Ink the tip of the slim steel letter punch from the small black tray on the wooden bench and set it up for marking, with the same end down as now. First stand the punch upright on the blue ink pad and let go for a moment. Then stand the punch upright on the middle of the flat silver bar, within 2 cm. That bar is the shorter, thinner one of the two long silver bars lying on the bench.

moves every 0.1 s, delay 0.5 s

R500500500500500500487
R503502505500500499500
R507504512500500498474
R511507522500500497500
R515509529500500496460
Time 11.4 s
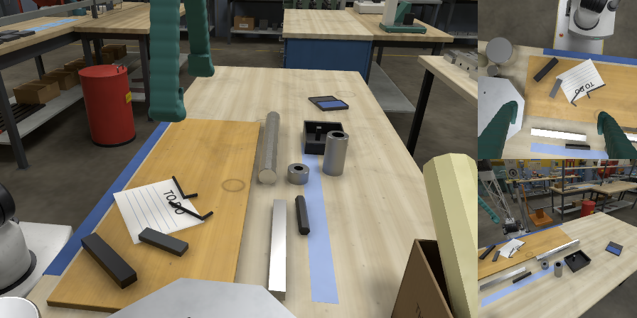C530 R478551387500600500511500599190e362479430

R519512536499500495500
R523514542500500494460
R524515546500500493500
R525516546501500493465
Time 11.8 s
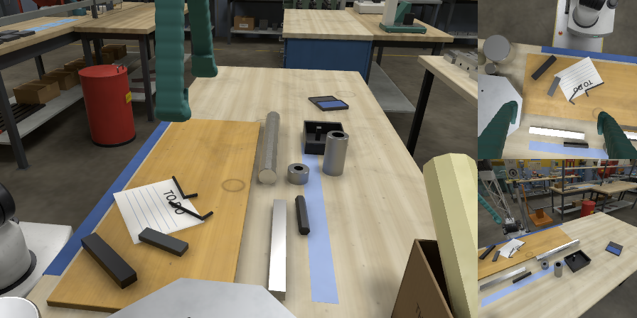C530 R480553391502600500512500599188e361479431

R525515546501500493500
R525516545501500493470
R524515546501499492500
R525516546501499492474
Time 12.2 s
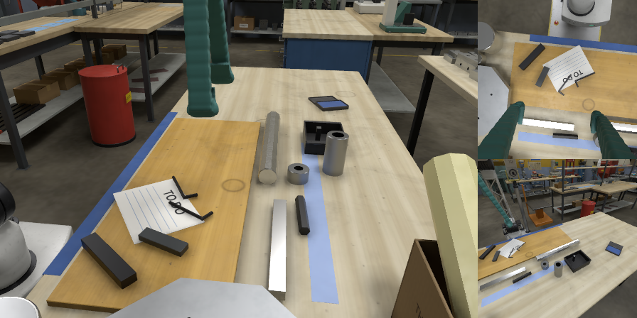C530 R489558407508600498512501599155e358478436

R525515546502500492500
R526515546502500492479
R525515546502499493500
R525516546501499493479
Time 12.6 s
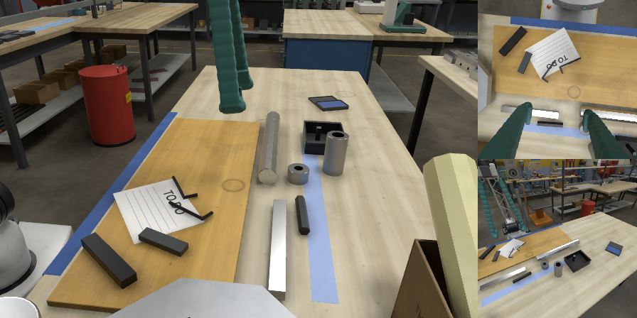C530 R500565426516599496512502599119e356478441

R525517545501500493500
R525516545501500492480
R526517545502499493500
R527517544502499493480
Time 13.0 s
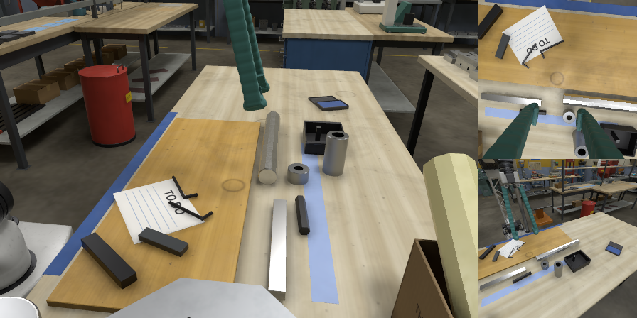C530 R510571446525597495512502599088e356477445

R528519543501499493500
R528520542501499493478
R529521541501499493500
R531523540501500493500
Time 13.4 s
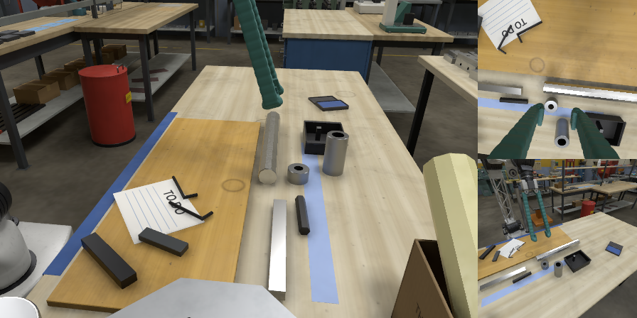C530 R521579465533594494513502599062e359478450

R530522537501500493500
R530523533501499495500
R526520526
R522518520
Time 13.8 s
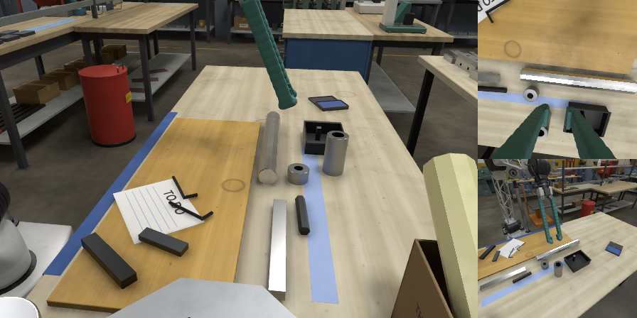C530 R533587483541591493512502599035e365480456

R516512514
R511509510
R506505505
hold
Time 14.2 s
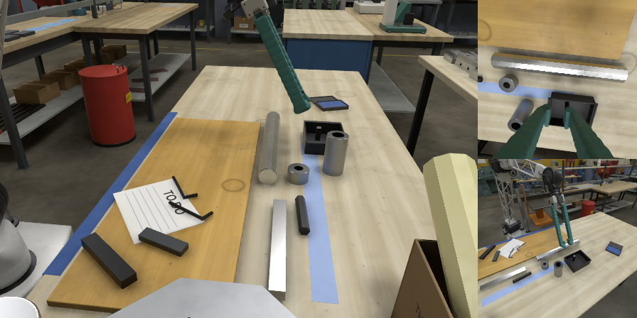C530 R544595497547588493512502599032e374483463

hold
hold
R500500500
R501501500
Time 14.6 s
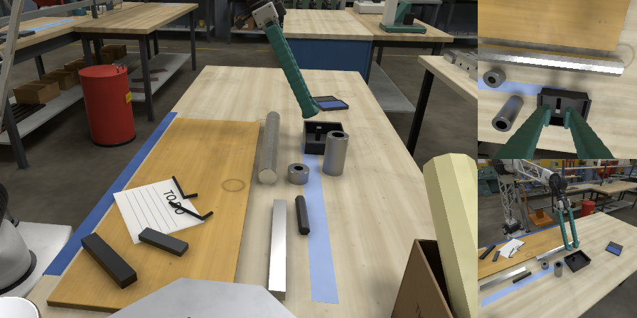C530 R552601504547588493512501599032e383486467

R503506499
R505513498500499500500
R508519498
R510522498500499499500
R511523498
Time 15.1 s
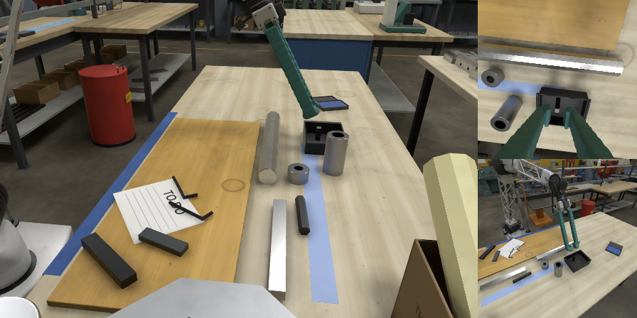C530 R552601504548588494512500599032e383486467

R511522498500499500500
R511519499
R509515499
R505509499
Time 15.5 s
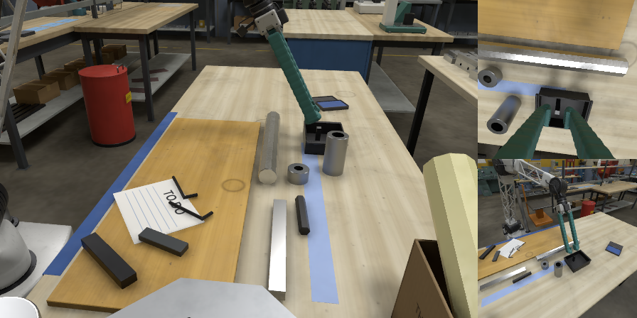C530 R554606504548588494511500599032e385487467

R503506499
R501503500
hold
R500500500
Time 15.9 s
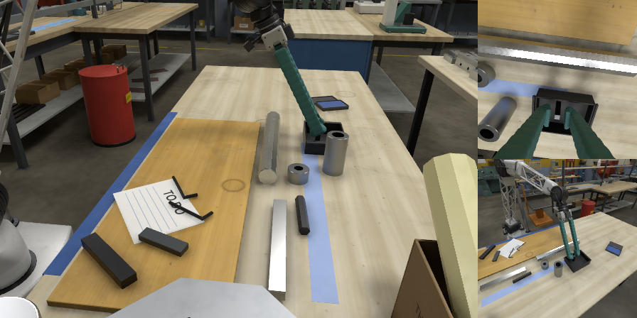C530 R558615503548588495510501600032e391490468

R500499500500500500468
hold
hold
hold
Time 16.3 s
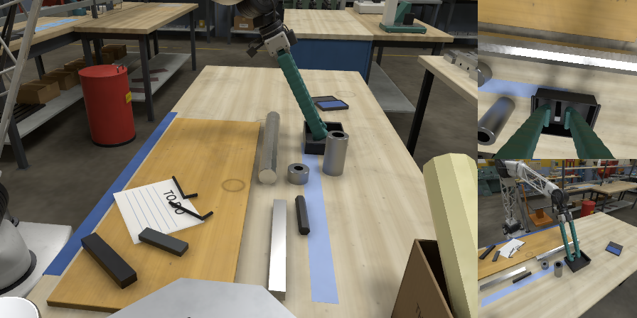C530 R560619503548588495510500600032e393491468

hold
hold
hold
hold
hold
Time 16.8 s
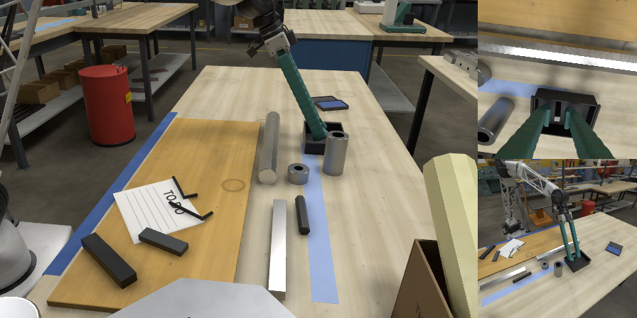C530 R560619503548588495510500600030e393491468

hold
hold
hold
R500492500
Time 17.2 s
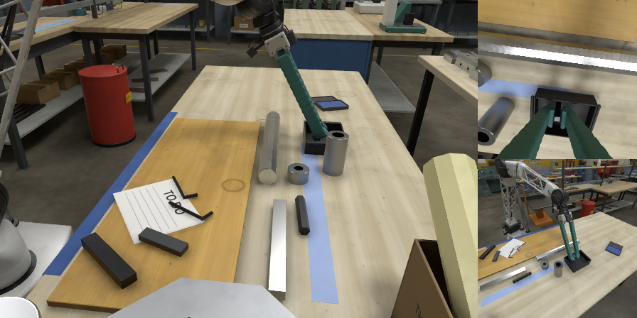C530 R560619503548588495510500600013e393491468

R500483500
R501473504
R504469510
R508468523500498499500
R513472536500495499500
